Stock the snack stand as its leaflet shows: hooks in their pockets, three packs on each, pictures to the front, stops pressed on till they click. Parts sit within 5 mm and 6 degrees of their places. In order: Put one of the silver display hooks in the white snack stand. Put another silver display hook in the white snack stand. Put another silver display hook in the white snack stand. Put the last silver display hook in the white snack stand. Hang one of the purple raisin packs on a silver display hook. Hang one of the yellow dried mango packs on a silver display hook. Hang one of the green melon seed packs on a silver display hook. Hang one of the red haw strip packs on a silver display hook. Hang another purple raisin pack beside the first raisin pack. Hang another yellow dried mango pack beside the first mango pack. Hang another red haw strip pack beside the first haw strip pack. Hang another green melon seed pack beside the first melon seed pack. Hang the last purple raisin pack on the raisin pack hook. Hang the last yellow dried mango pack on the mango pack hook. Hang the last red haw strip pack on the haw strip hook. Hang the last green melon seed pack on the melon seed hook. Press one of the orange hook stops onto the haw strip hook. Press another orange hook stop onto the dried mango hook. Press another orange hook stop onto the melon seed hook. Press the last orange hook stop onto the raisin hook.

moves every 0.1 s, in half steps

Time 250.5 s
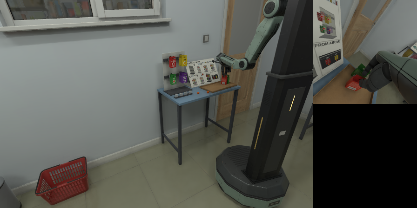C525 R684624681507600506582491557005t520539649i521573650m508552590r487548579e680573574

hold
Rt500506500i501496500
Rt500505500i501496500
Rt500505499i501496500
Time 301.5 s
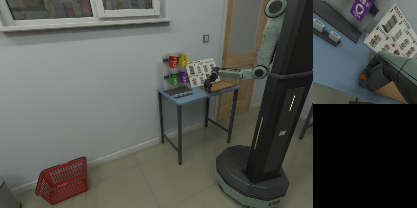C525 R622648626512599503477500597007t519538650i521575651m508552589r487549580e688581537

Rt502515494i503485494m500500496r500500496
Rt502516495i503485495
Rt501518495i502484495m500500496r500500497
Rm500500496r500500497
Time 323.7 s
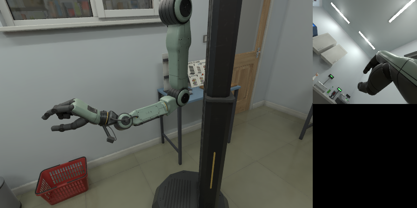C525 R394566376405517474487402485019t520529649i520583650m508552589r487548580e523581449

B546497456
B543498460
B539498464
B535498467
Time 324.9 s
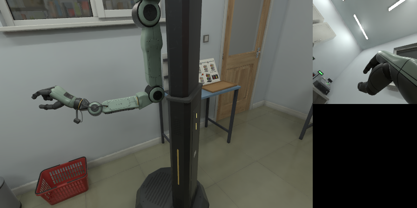C525 R349565426401517499484402489019t520529649i520583650m508552589r487548580e490581467

hold
hold
hold
hold
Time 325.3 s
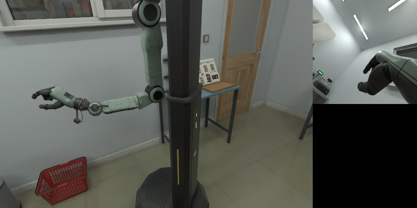C525 R350565426401517499484402489019t520529649i520583650m508552589r487548580e490581467

hold
hold
hold
hold
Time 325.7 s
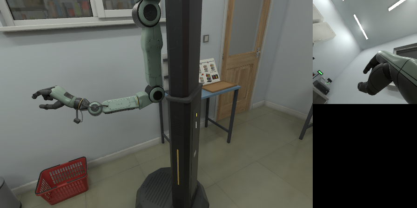C525 R349565426401517499484402489019t520529649i520583650m508552589r487548580e490581467

B503500496
B510500488
B518500480
B525500474
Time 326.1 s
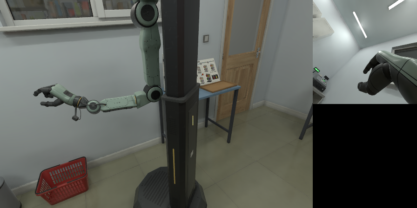C525 R344565437401516505483402489019t520529649i520583650m508552589r487548580e487581470

R495502505 B532499466
B538499458
B543499453
R499500504 B546498446
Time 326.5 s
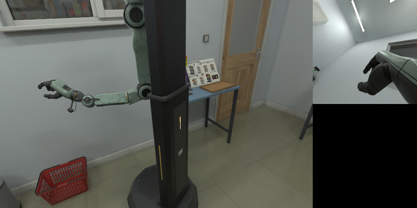C525 R327565470403516518482402492019t520529649i520583650m508552589r487548580e475581481

B549498440
B552497439
B553497437
B553497437
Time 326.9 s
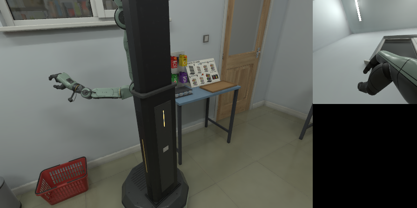C525 R314565518408517536480402496019t520529649i520583650m508552589r487548580e461581500

B551497439
B549497442
B545498446
B540498452
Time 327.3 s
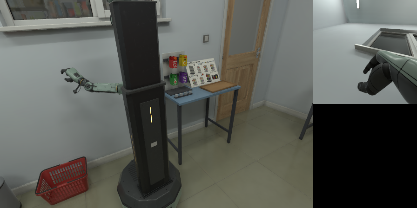C525 R310565563416517552480402499019t520529649i520583650m508552589r487548580e451581519

B535498457
B530499465
R501498496 B523499474
B515499482
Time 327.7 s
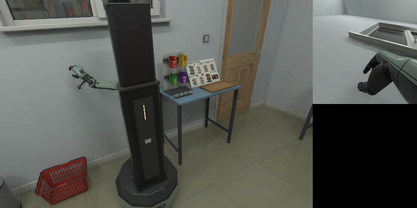C525 R311565588422517560480402501019t520529649i520583650m508552589r487548580e447581532

R500498494 B507499491
hold
hold
hold
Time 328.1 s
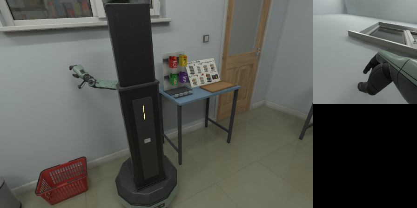C525 R311565589422516561480402501019t520529649i520583650m508552589r487548580e447581534

hold
hold
hold
hold
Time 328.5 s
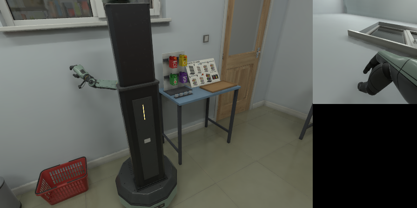C525 R311565590422517561480402501019t520529649i520583650m508552589r487548580e447581534

B500500500
R500504500
R500514502e500514500
R500526500e500530500
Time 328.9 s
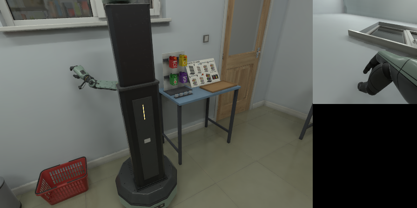C525 R311568590422517561480402501019t520529649i520583650m508552589r487548580e447582534

R500538500e500540500
R500548500e500542500
R500554500e498542500
R500546500e500540500
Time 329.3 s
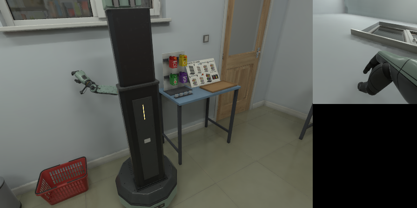C525 R311579589422517561480402501019t520529649i520583650m508552589r487548580e447591534

R500538500e500540500
R500538500e500540500
R500538500e500540500
R500538500e500540500
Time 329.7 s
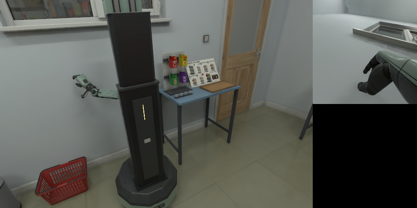C525 R311587589422517561480402501019t520529649i520583650m508552589r487548580e446600534

R500540500e500540500
R500540500e500540500
R500538500e500540500
R500538500e500540500
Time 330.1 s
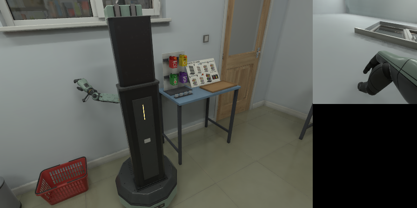C525 R311596589422517561480402501019t520529649i520583650m508552589r487548580e446609534

R500534500e500540500
R500524502e502538500
hold
R500502500
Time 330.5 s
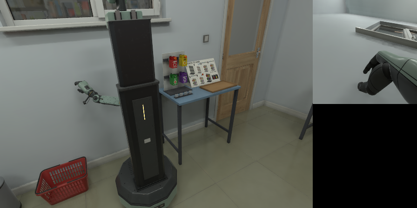C525 R311600590422516561480402501019t520529649i520583650m508552589r487548580e447617534

hold
hold
R500502500
R502502500
R517504508497504505500
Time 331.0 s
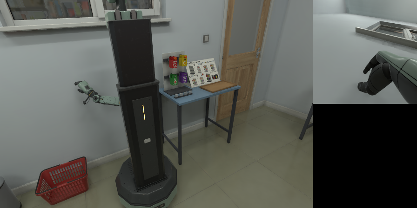C525 R312600590423516561481402502019t520529649i520583650m508552589r487548580e447616534

R536506518495510512500
R559510528490516519500
R578512538486520524500
R593512546485524529500
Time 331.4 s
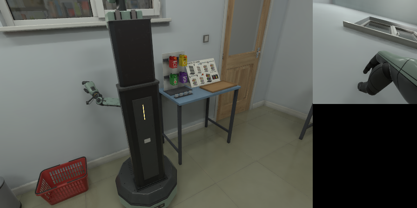C525 R326602597429510569497401512019t520529649i520583650m508552589r487548580e452616532

R600514551483528531500
R602516552483532531500
R604516552482532534500
R604516552482532534500
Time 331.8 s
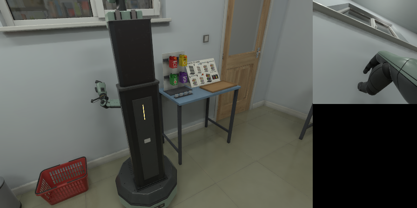C525 R350605609443505582525406523019t520529649i520583650m508552589r487548580e457615530

R604516552482532534500
R604516550482534534500
R604516550482534534500
R604516550482534536500
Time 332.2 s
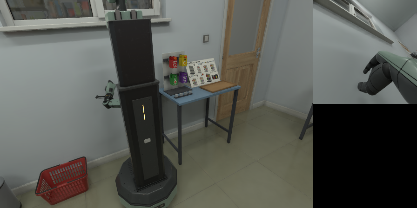C525 R374609621463504593554420525019t520529649i520583650m508552589r487548580e459615528

R606516551482536536500
R606516549482536536500
R605516547482536536500
R605514547480534536500
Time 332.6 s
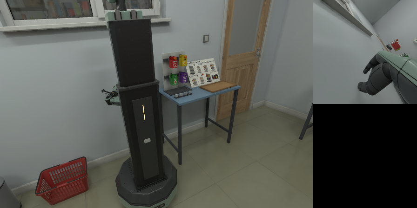C525 R399613632485510598579441518019t520529649i520583650m508552589r487548580e458615527

R605514547480532536500
R607514547482532534500
R609514546482530534500
R607514545484526533500
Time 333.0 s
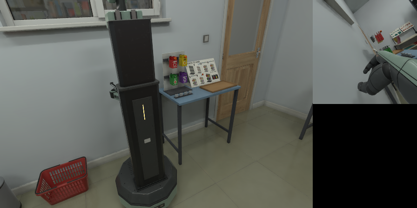C525 R423617642502522598594466506019t520529649i520583650m508552589r487548580e456615524

R605512545483522531500
R602512544485520531500
R602512542487518530500
R595510541487516528500
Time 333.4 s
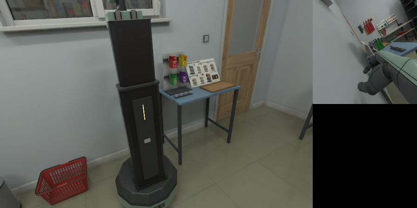C525 R446620652508534594599489496019t520529649i520583650m508552589r487548580e452615522

R585508540488516526500
R571506535491514521500
R559506530492510518500
R546504525493508514500
